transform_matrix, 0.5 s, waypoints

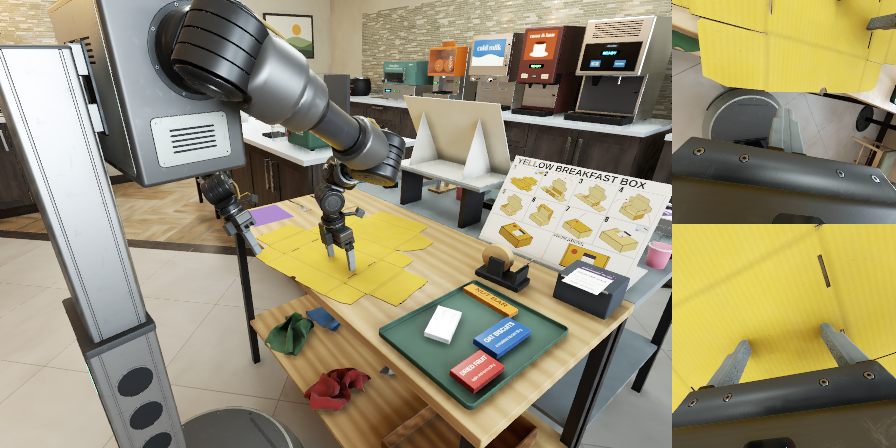R 484 -36 796, 18 -2 -98, -11 -99 0, 95. L 291 119 841, 24 -43 -87, -8 -90 42, 0. Base. Camera -181 -748 1349, 61 68 -41, 73 -68 -2
right matrix: 0.978 -0.112 0.178 0.484 -0.110 -0.994 -0.020 -0.036 0.180 0.000 -0.984 0.796; gripper: 0.095
left matrix: 0.966 -0.081 0.245 0.291 0.032 -0.904 -0.427 0.119 0.256 0.420 -0.871 0.841; gripper: 0.000
base: 0.000 0.000 0.000

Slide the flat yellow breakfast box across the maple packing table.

right matrix: 0.984 0.034 0.174 0.485 0.034 -0.999 0.006 -0.037 0.174 0.000 -0.985 0.801
left matrix: 0.966 -0.081 0.244 0.292 0.032 -0.904 -0.427 0.119 0.255 0.420 -0.871 0.841
